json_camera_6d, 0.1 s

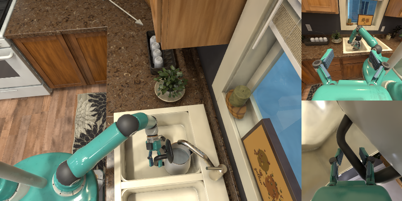R 29 350 1115, 12 99 0, 80 -10 -60, 50. L -681 -54 850, 100 7 1, -6 86 -51, 96. Camera 2009, -2 -51 -86
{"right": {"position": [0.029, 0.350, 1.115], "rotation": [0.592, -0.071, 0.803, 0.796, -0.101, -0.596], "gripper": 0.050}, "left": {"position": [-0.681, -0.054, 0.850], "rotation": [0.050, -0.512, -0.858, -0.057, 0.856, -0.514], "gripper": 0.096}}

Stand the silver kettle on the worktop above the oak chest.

{"right": {"position": [0.028, 0.347, 1.112], "rotation": [0.639, -0.103, 0.763, 0.753, -0.124, -0.647], "gripper": 0.041}, "left": {"position": [-0.683, -0.054, 0.850], "rotation": [0.048, -0.511, -0.858, -0.057, 0.856, -0.513], "gripper": 0.096}}
